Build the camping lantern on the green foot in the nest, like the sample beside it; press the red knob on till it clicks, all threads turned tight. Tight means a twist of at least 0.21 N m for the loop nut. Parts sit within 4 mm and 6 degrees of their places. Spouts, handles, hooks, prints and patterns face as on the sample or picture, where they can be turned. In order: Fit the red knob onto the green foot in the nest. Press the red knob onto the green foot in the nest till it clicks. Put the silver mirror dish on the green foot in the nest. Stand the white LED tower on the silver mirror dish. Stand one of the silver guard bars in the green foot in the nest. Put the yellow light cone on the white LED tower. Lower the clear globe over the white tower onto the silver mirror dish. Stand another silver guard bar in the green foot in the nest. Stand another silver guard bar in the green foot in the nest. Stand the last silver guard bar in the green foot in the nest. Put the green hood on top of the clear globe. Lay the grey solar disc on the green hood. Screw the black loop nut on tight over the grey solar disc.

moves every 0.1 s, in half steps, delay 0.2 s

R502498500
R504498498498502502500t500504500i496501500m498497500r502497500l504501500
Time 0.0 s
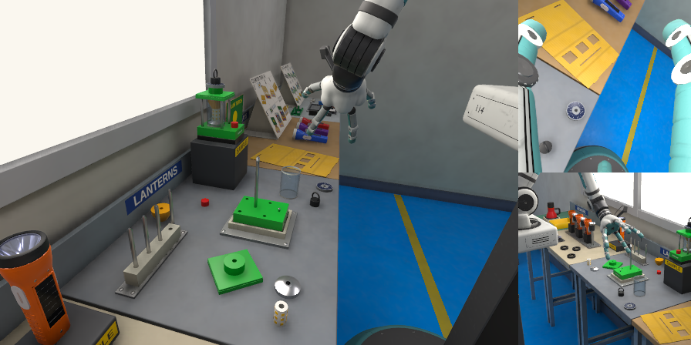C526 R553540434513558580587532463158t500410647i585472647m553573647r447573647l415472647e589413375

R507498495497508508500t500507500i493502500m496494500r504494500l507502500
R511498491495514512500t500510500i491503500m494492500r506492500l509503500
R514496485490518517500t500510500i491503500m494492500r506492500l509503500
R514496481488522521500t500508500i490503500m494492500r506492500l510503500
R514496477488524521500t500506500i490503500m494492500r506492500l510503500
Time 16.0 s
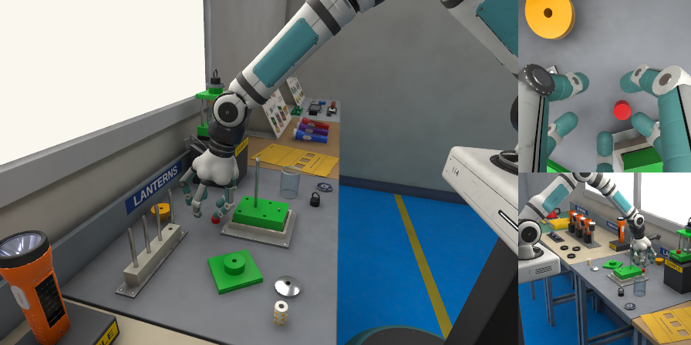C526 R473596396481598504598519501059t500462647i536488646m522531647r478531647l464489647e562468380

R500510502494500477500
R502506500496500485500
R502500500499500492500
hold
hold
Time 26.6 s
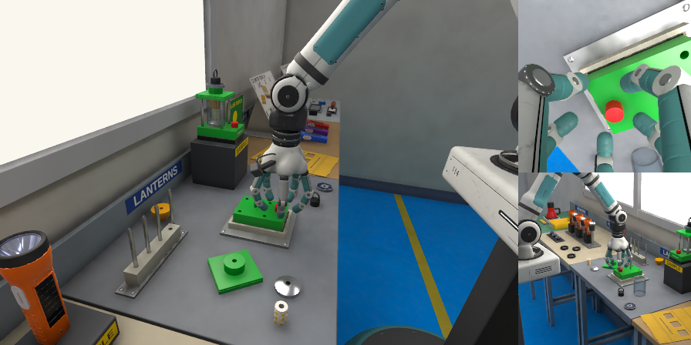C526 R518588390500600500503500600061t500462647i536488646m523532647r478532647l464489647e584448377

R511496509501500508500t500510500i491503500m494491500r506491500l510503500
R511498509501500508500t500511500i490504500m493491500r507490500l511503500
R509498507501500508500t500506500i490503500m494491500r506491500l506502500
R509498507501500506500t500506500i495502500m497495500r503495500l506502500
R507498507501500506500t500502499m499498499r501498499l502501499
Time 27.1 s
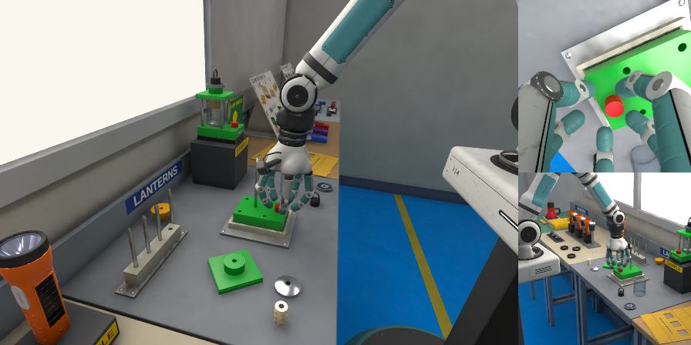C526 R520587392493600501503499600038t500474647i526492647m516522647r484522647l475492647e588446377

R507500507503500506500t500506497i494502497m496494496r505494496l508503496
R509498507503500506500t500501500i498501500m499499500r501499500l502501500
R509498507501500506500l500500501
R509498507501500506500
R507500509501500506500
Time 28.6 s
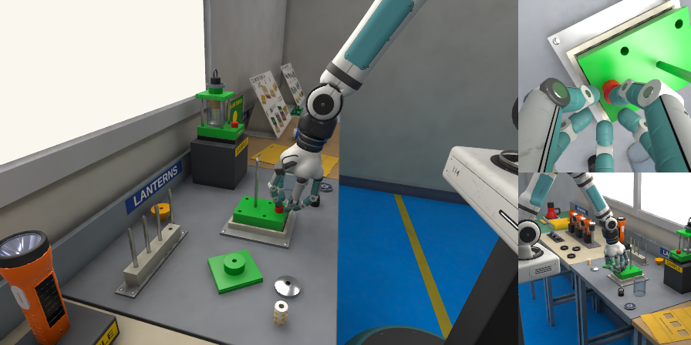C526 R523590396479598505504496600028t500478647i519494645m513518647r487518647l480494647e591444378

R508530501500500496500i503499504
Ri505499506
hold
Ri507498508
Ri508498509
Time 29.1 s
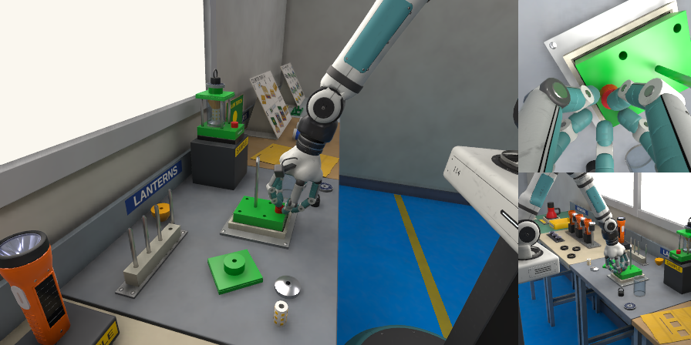C526 R522591396477597505504496600028t500478647i517494642m513518647r487518647l480494647e590445378

R512518503t500496500i513496509m502503500r498503500l496499500
R512502503t500493500i519494509m504506500r496506500l493497500
R508486501503494494500t500490500i524492507m506508500r494508500l490497500
R502470498504484496500t500489500i527491505m507509500r493509500l489496500
R503466492506474497500t500489500i515495499m507509500r493510500l489496500
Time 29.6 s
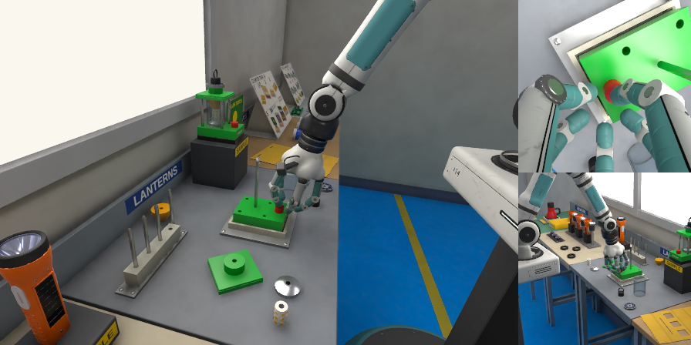C526 R524589396478598505502496600040t500472647i530491650m516522647r484522647l474492647e592444378

R506474485506468497500t500489500i504498496m507510500r493510500l489496500
R506488479506466499500t500489500i501499496m507510500r493510500l489496500
R504496478506466501500t500489500i504498498m507510500r493509500l489496500
R504500478506466499500t500489500i508497499m507509500r493509500l489497500
R507504475506466499500t500489500i510497500m507509500r493509500l489497500
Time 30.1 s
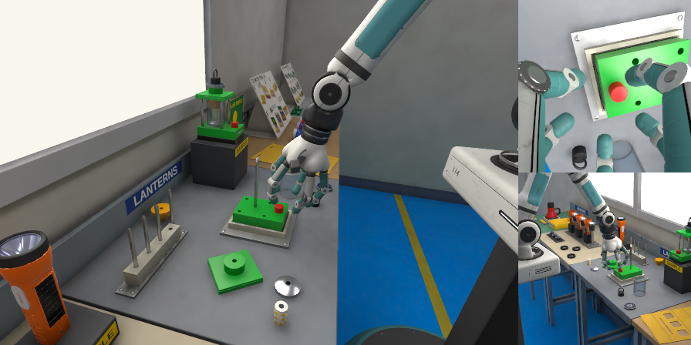C526 R524584392478598504473490596075t500454647i544485647m527537647r473537647l457486647e597441375

R507506471506464501500t500489500i511497500m507510500r493510500l488497500
R507506471506464501500t500489500i511497500m507510500r493510500l488496500
R507504471506466501500t500492500i509497500m505508500r495508500l491497500
R507504471506466501500
R507506471506466499500
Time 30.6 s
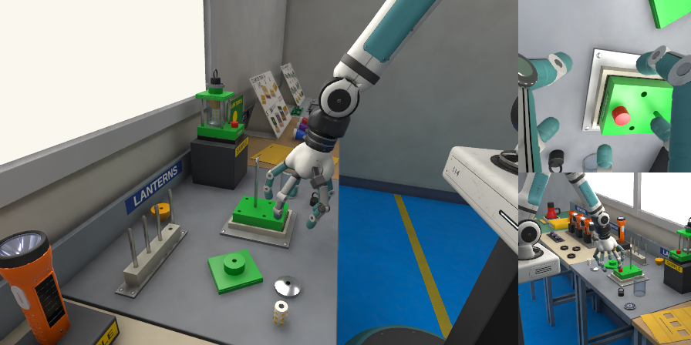C526 R526586384477597503442484580109t500437647i559481647m537551647r463550647l441481647e597441372

R507506471506466499500
R507504471506466501500
R507504471506466501500
R507504471506466501500
R507506473506466501500
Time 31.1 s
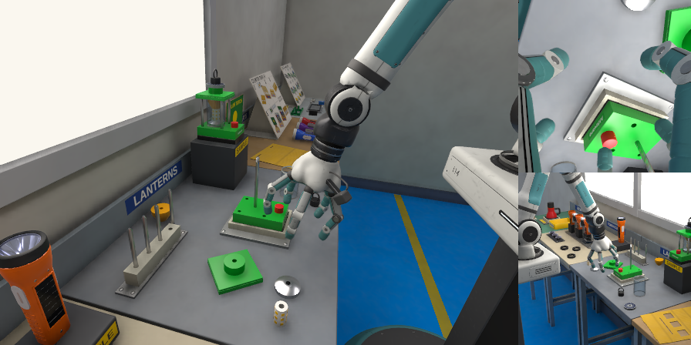C526 R527587375477597502419480556113t500436647i562480647m538552647r462552647l439480647e597441370

R507506473506464501500
R507504471506464501500
R507504471506466501500
R507504471506466501500
R507506471506466501500
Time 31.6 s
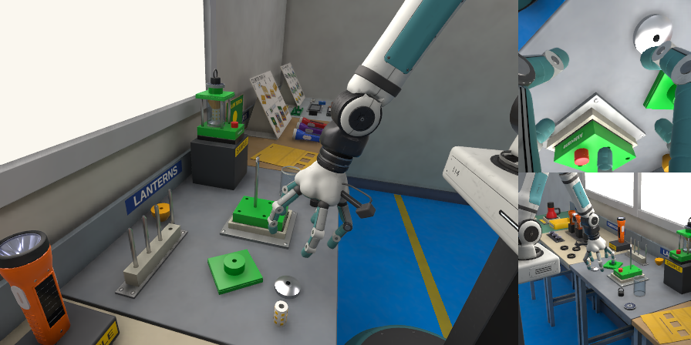C526 R529589367476597500406477524113t500436647i562480647m538552647r462552647l439480647e596441367

R507506473506466501500
R507504473506466501500
R505504472506466501500
R505504474506466501500
R504504480506466501500
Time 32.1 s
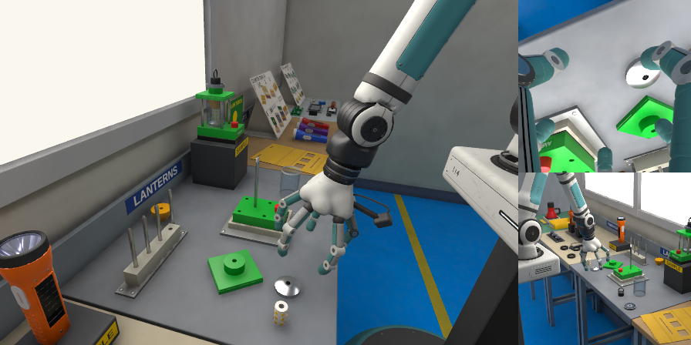C526 R530591358476597499403476490113t500436647i562480647m538552647r462552647l439480647e595441364

R506506483506468497500
R504512480505474488500
R502520480504482480500
R501524488503492474500
R501520494503498474500
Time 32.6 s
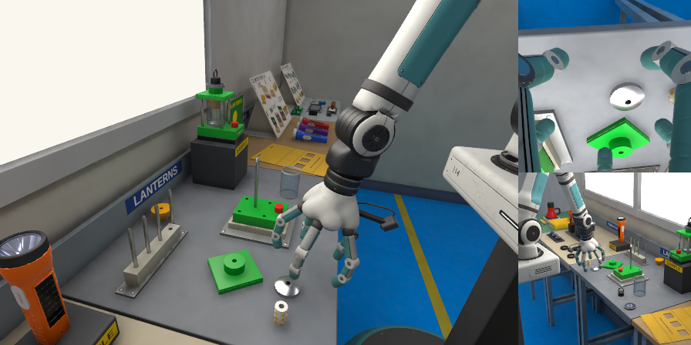C526 R531594352484599498408485464113t500436647i562480647m538552647r462552647l439480647e591444361

R500514498502500480500
R502508500501500488500
hold
hold
hold
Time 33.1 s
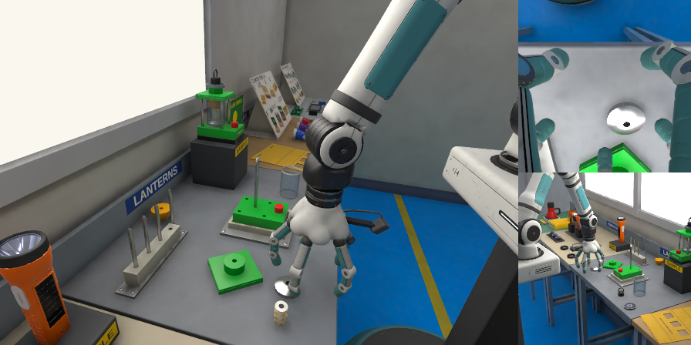C526 R532598351500600500407500463113t500436647i562480647m538552647r462552647l439480647e584448360

R498508500
R496518498
R498520498
R500518500
R500510502498500502500
R502502502
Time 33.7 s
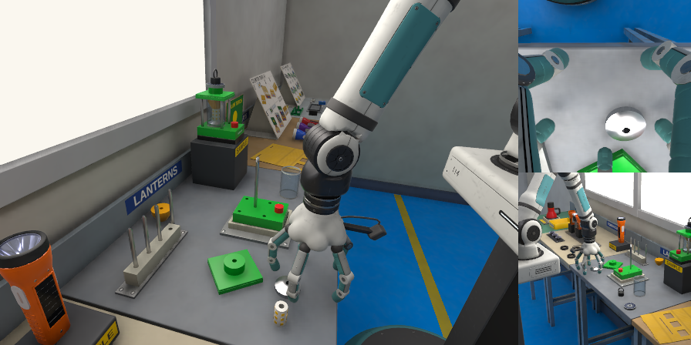C526 R531602351500600500407500463113t500436647i562480647m538552647r462552647l439480647e580451359

hold
hold
Rm495492500r505492500
hold
Rm495493500r505493500
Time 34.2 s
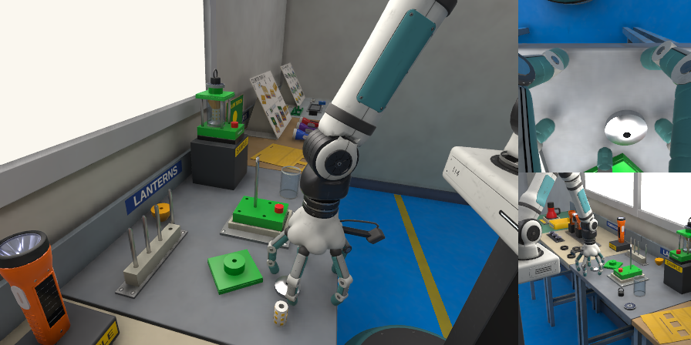C526 R531603351499600499407499463111t500436647i562480647m537551647r463551647l439480647e580451359

Rm496494500r504494500
Rm496495501r504495501
Rm496495501r504495501
Rm496495500r504495500
Rm496494500r504494500
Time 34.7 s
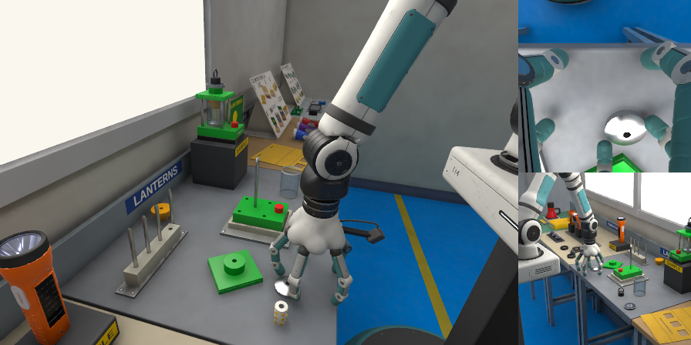C526 R531603351499600499407499463095t500435647i562480647m530541648r470541648l439480647e580451359

Rm496494500r504494500
Rm496495500r504494500
Rm495496499r505496499
Rm495498499r505498499
R502496500
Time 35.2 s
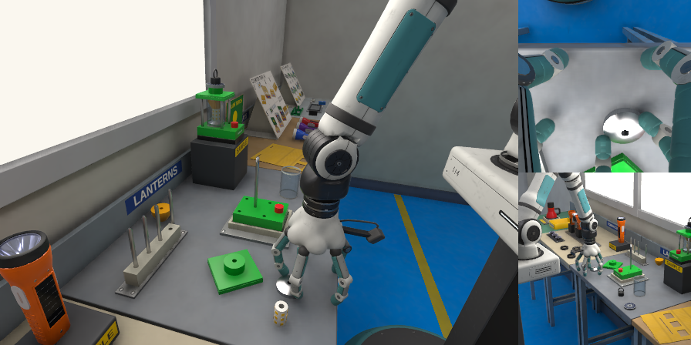C526 R531603351499600499407499463086t500435647i562480647m528535648r472534648l439480647e580451359

R502480502r505500500
R501458506500502500500
R496434518500510500500
R488418533500518500500
R483412548500522500500
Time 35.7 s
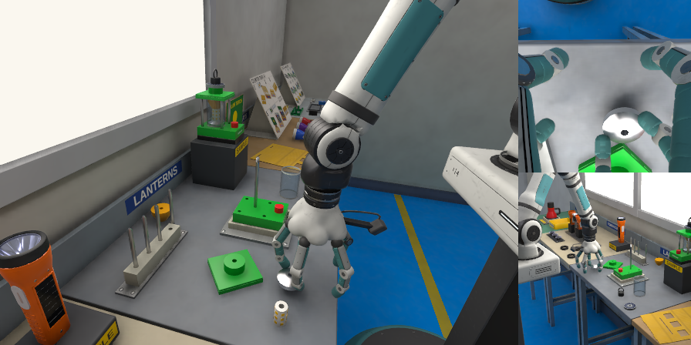C526 R530595352499600500406499466086t500435647i562480647m528534648r472535648l439480647e586447361

R480412556500526500500
R479414560500528500500
R479416564500528500500
R477420568502528498500
R474426572502528498500
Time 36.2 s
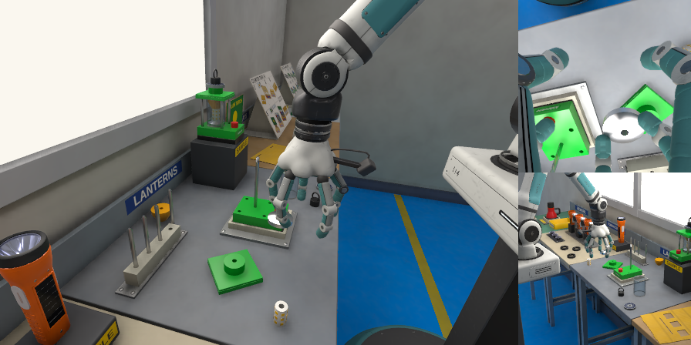C526 R524571368499600499401499490086t500435647i562480647m528534648r472535648l439480647e600439367

R472432577500528500500
R471438581500528500500
R471452583502528500500
R474468578502526500500
R482498552500516500500
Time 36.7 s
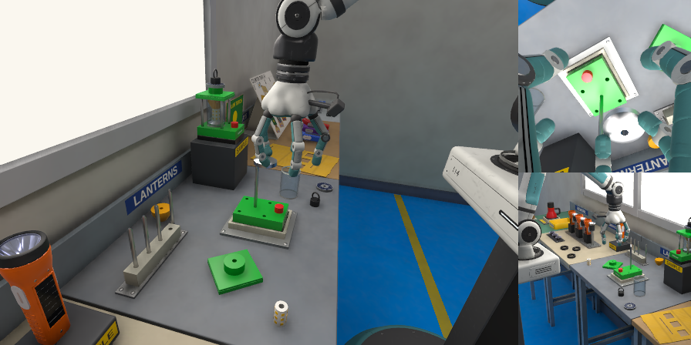C526 R515553389499600500401500517086t500435647i562480647m528534648r472535648l439480647e602439373

R493520523
R501518506
R502506502502500502500
hold
hold
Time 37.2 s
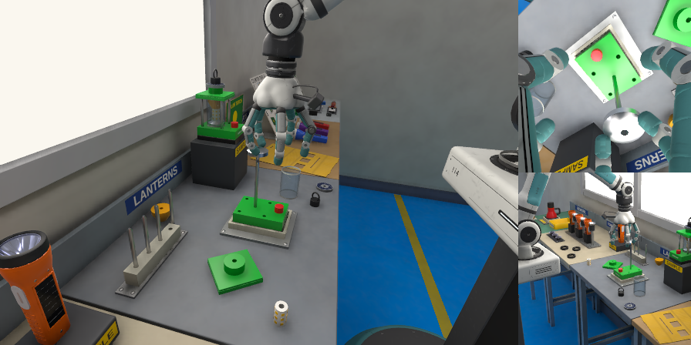C526 R512555396499600500403499524086t500435647i562480647m528534648r472535648l439480647e598441375

R504506500
R506514501502500498500
R504518500
R502518500
R504524502500500502500
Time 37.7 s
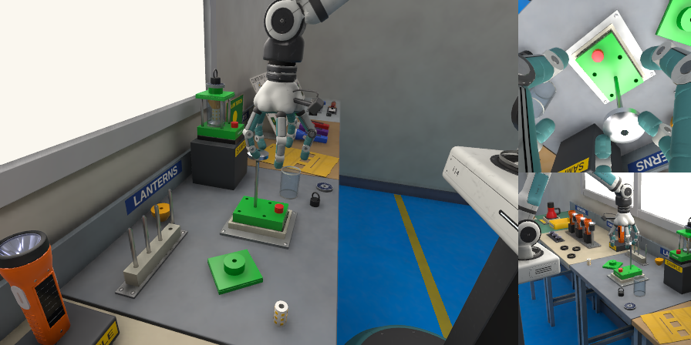C526 R513558396500600501403500524086t500435647i562480647m528534648r472535648l439480647e597441375

R504534500501500506500
R504548500503500512500
R506560501504500519500
R506566501506500523500
R508566499506500523500
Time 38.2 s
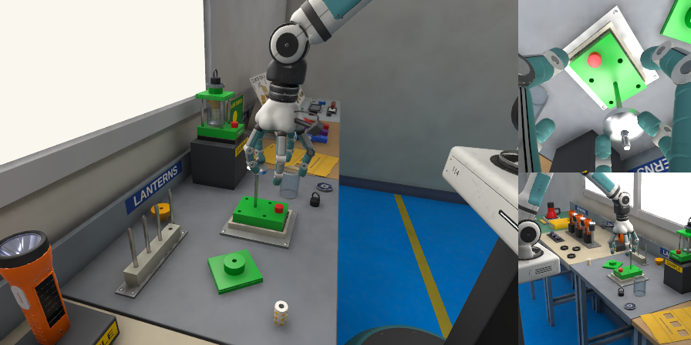C526 R513570396491600503403491524086t500435647i562480647m527534648r472535648l439480647e595442376

R506566499506500519500
R504564500504500515500
R504556500501498508500
R504544500
R504532500
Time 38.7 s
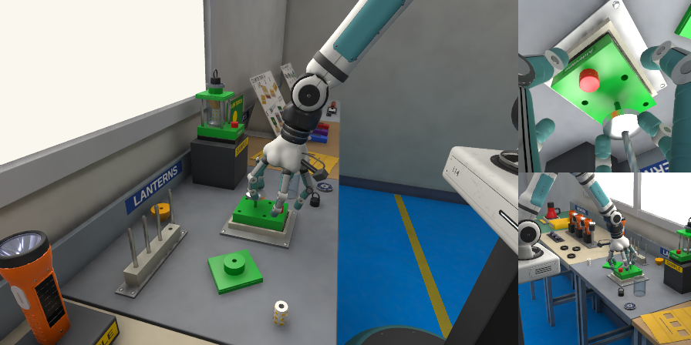C526 R513588396477597507406476523086t500435647i562480647m527534648r472535648l439480647e588446377

R502520500
R502510500
hold
hold
hold
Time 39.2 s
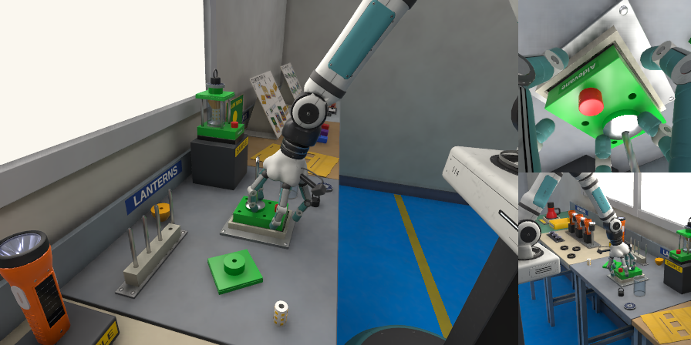C526 R514593396476597507406475523086t500435647i562480647m527534648r472535648l439480647e584448378

Rm505506501r495507501
Rm505507501
Rm506507501r494507501
Rm504506500r496506500
Rm502505499r498504499
Rm502505499r499504498
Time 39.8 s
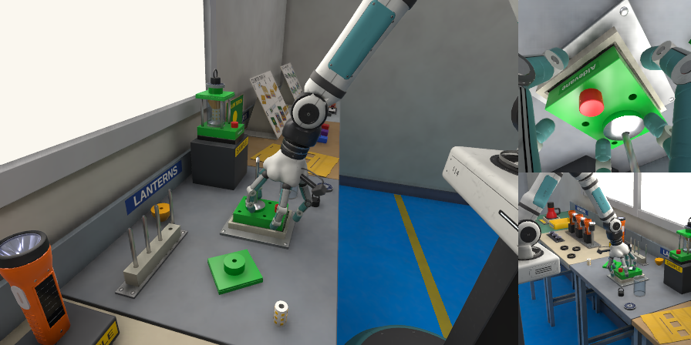C526 R514593396476597507406476523098t500435647i562480647m533541649r467542649l439480647e584448378

Rm502505499r499504498
Rm503505499r498504499
Rr498504499
Rm501502499
hold
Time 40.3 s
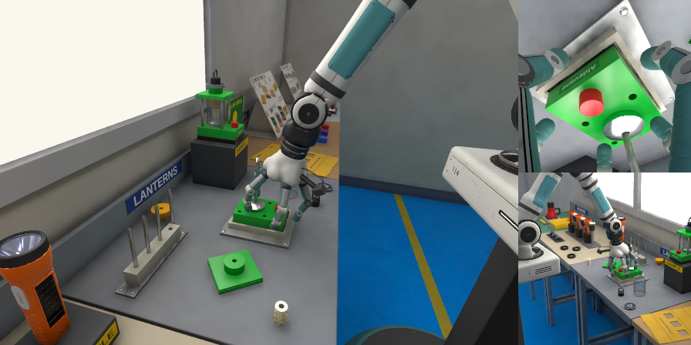C526 R514593396476597507406476523108t500435647i562480647m536549647r465549647l439480647e584448378

hold
R502482502
R502462500502500500500
R508440497504502500500
R517430488508500499500
R540452466514496500500
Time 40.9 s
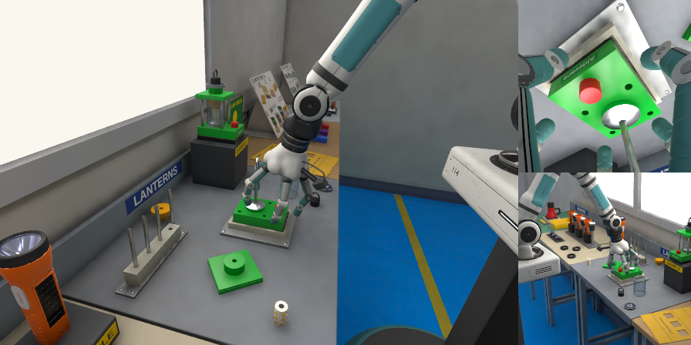C526 R514586396476597508406475523109t500435647i562480647m536549646r464550647l439480647e590445376

R559484442518492498500
R553500421520486498500
R538502412518482498500
R520504406518478500500
R506504404516476500500
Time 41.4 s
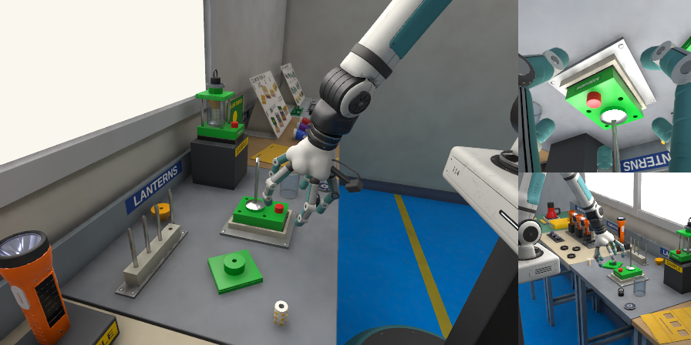C526 R526580379476594522404473509109t500435647i562480647m536549646r464550647l439480647e602439366

R494504405510476499500
R486502406504476500500
R478502407500476500500
R474502409500476500500
R472502408498476500500
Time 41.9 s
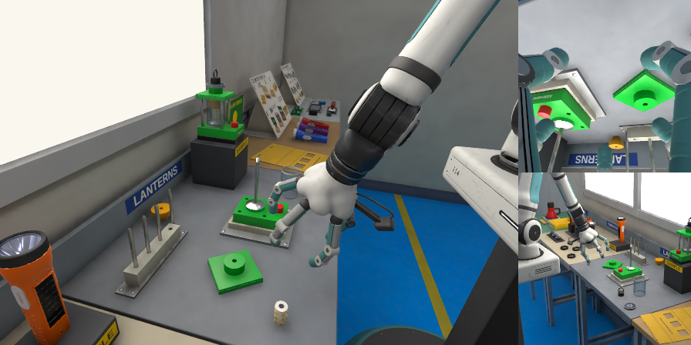C526 R524581352470592525405473484109t500435647i562480647m536549646r464550647l439480647e599440356

R471504412498478500500
R476518427498484502500
R484532446498488502500
R491536473
R499532494
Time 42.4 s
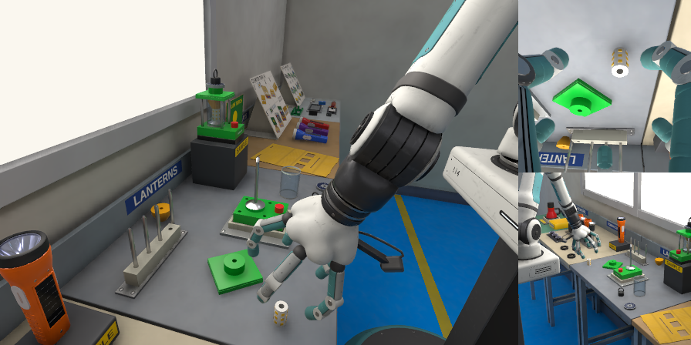C526 R517586330466592519409473467109t500435647i562480647m536549646r464550647l439480647e592446346

R502518502
hold
hold
hold
hold
R502498502500498500500t500504500i498501500m498497500r502497500l503501500
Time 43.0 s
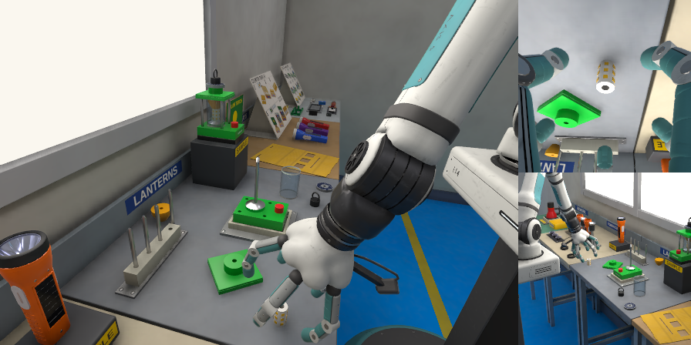C526 R516590329465592518410472467109t500435647i562480647m536549646r464550647l439480647e589448344

R502500502t500508500i495502500m496494500r504495500l506502500
Rt500510500i491503500m494492500r506492500l509503500
R502500500t500510500i490503500m493491500r506491500l511503500
Rt500510500i489503500m493491500r507491500l511503500
R502500502t500511500i489503500m493491500r507491500l511504500
Rt500511500i489504500m493490500r507490500l511504500
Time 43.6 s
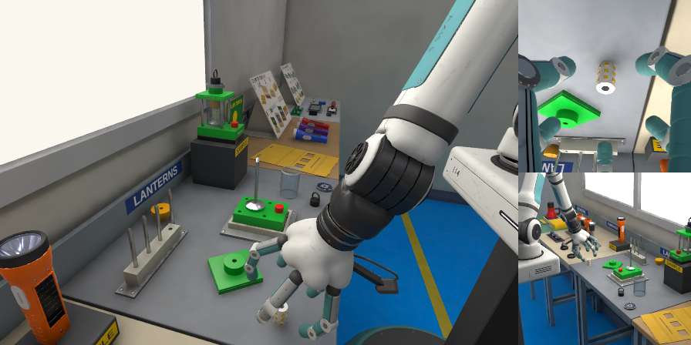C526 R516591329465592518410473466086t500447647i552483647m529540647r470541647l449483647e589448344

Rt500511500i489504500m493490500r507490500l511504500
Rt500511500i489504500m493490500r507490500l511504500
R502500500t500511500i489504500m494491500r506491500l511504500
Rt500506500i489504500m497496500r503495500l511503500
R502500502t500506500i494502500m498497500r503496500l506501500
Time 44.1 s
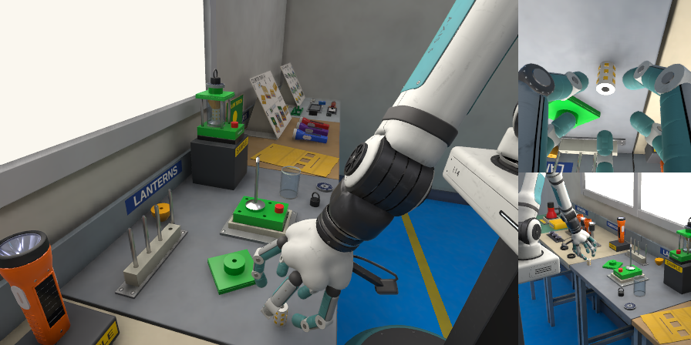C526 R516591329465592518410473466051t500465647i536488647m519526647r481527647l465489647e588448344

R504504502t500502499i497501499m499499499r501499499l502500499
R504510502t500506498i494502497m496494498r505494497l505502497
R502524500t500502500i497501500m499499500r500499500l502501500
R502536500
R502534502i500500501
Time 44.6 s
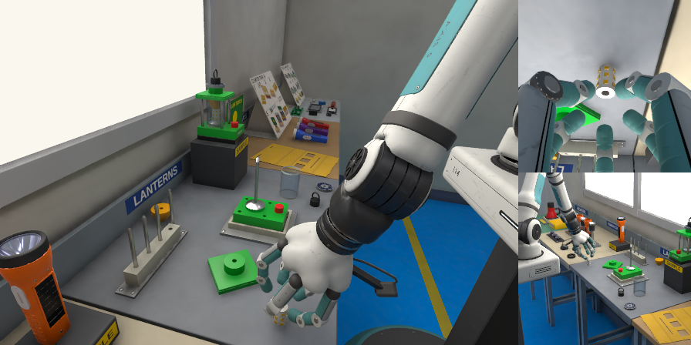C526 R517593329465592518410473466035t500473646i526492646m515520646r485520646l474492645e586450343

R502524502
R502512502r500501500
hold
hold
Rt500503500i498500500m499499500r501498500l502501500
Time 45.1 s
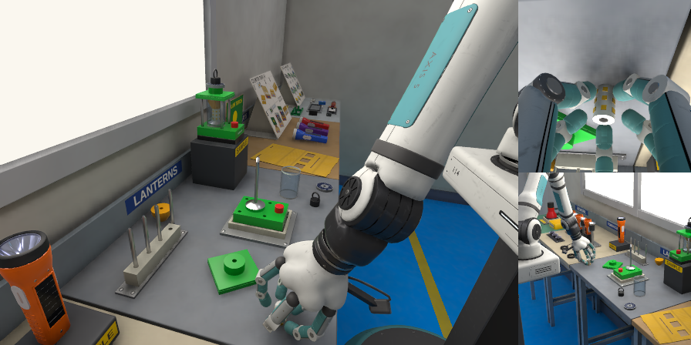C526 R516600329465592518410473466037t500473647i526492647m516521646r484522647l474492647e582453341

Rt500506500i495501500m497496500r503496500l505502500
Rt500506500r503496500l505502500
Rt500506500i495502500m497496500r503496500l505502500
Rt500506500i495502500m497496500r503495500l506502500
Rt500506500i495502500m497496500r503495500l506501500
Rt500506500i494502500m497496500r504495500l506502500
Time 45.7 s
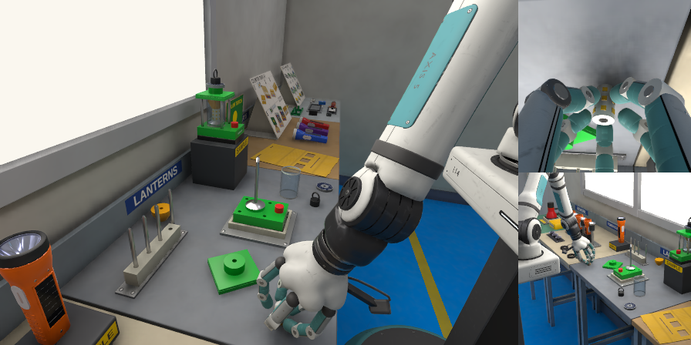C526 R516600329465592518410473466026t500481647i520493647m513517647r487517647l480494647e582453341

Rt500501499i494502499m497496499r501499499l506502499
Rt500503499i497501499m499498499r502497499l502501499
Rt500506497i494502496m496494496r505493495l506502496
Rt500507497i493502496r506492496l507502496
Rl507502496
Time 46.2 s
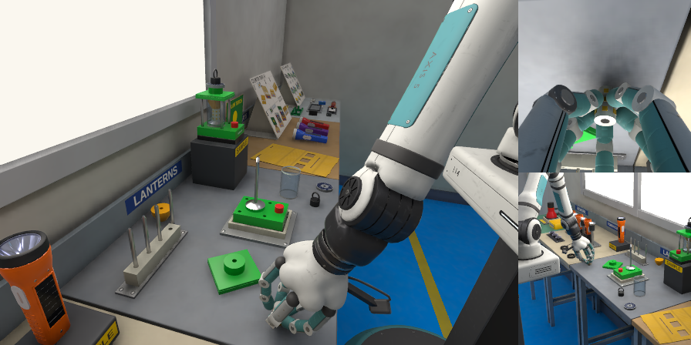C526 R516600329465592518410473466019t500484647i516495648m511515647r489515648l484495648e582453341

hold
Rr504493496
Ri493503496
R502496500
R502480502500498498500
R501462506500496498500
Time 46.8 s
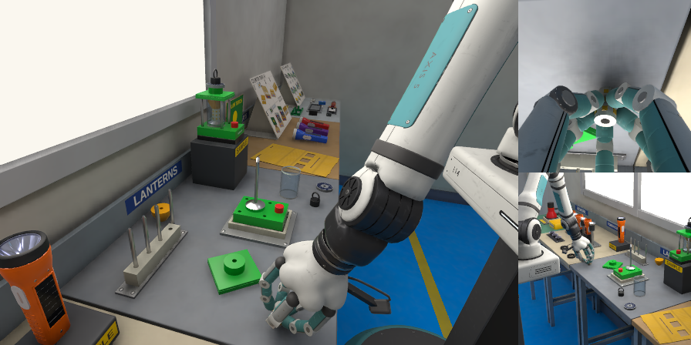C526 R516600329465592518410473466018t500485647i516495647m510514647r490514647l485495647e582453341

R499448524498494498500
R495442546498492496500
R489440565498492496500
R488442577500494496500
R489444583500496496500
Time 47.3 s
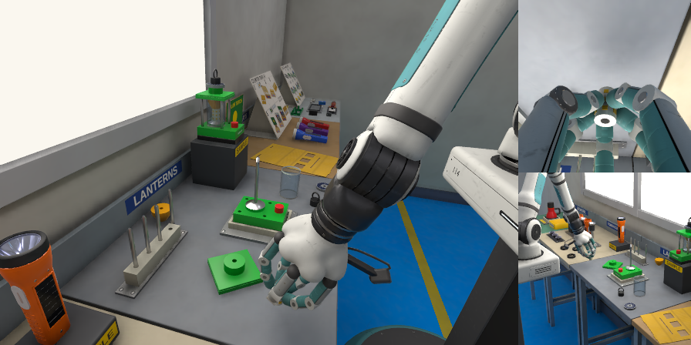C526 R515588336467593515411475462018t500485647i516495647m510514647r490514647l485495647e591445351

R487444585500496496500
R487442585500494496500
R487442583498494498500
R489444583498494498500
R487444583500494498500
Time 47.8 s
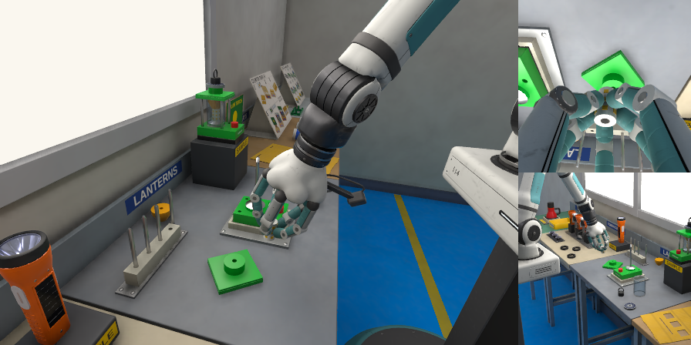C526 R511573358470594513412478458018t500485647i516495647m510514647r490514647l485495647e600439363

R487444585500494498500m496494497l505503497
R487442585500494500500
R489444585500494500500
R489444583500492500500
R490452575500492500500
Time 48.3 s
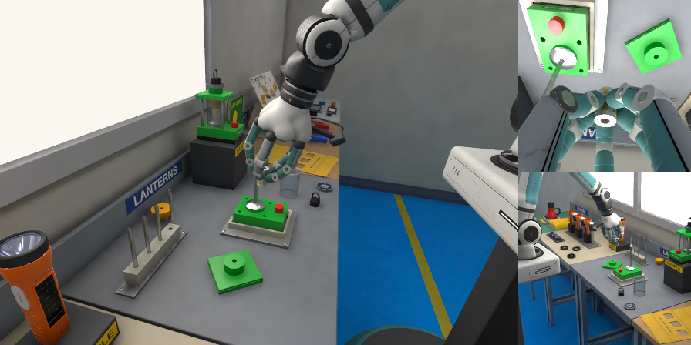C526 R506558381470595510414478453018t500485647i516495647m510514647r490514647l485495647e607437369

R491462565502492502500
R495490546
R499514524500500500500
R501516508
R502504502
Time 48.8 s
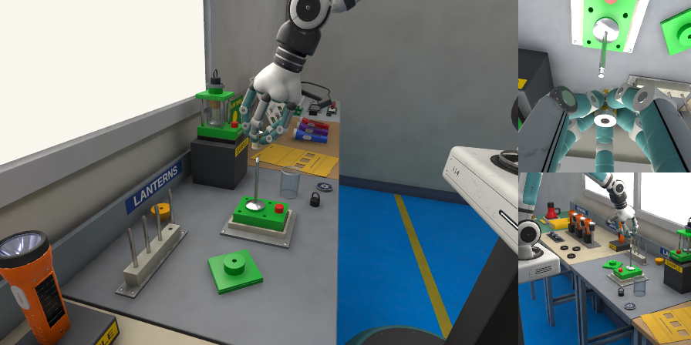C526 R504550398469595508418478448018t500485647i516495647m510514647r490514647l485495647e607437373

hold
hold
R504506500502500496500
R506514503503502492500
R506516503501502494500
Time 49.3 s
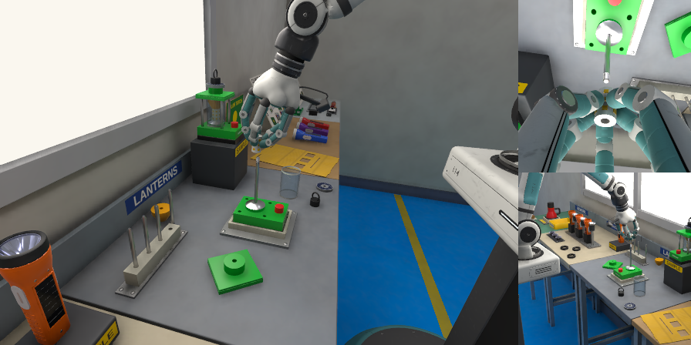C526 R504551398470595508417478448018t500485647i516495647m510514647r490514647l485495647e606438373

R504514500500500496500
R504514500
R502518500
R504532500
R502548500
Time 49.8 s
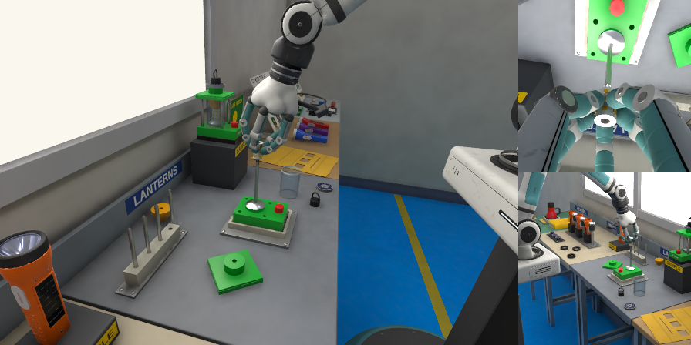C526 R504556399474596509416483449018t500485647i516495647m510514647r490514647l485495647e602439374

R502558502i494503497m495494496r503493497
R504562502
R504562500
R502560500
R502554500
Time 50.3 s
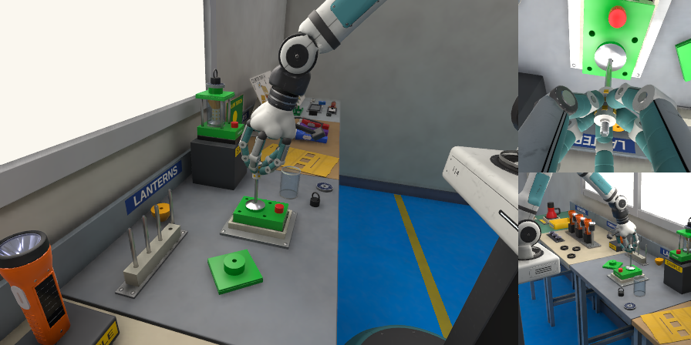C526 R504571399474596509416483449018t500485647i516495647m510515647r489514647l485495647e593443376

R502544502
R502530502
R504520500
R502508500m497493496r505494496
hold
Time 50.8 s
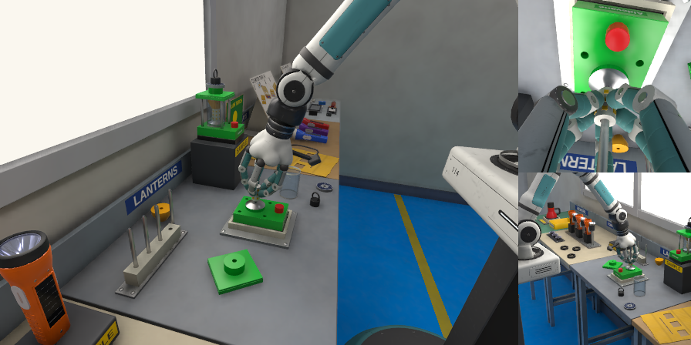C526 R504584399474596509416483449018t500485647i516495647m510515647r489514647l485495647e586447378

hold
hold
R502500500t500503499i497501499m498497499r502497499l503501499
Rt500501500i500501500m499500500r500500501l500500501
R502500502t500499500i501500500m500501500r499500500l499500500
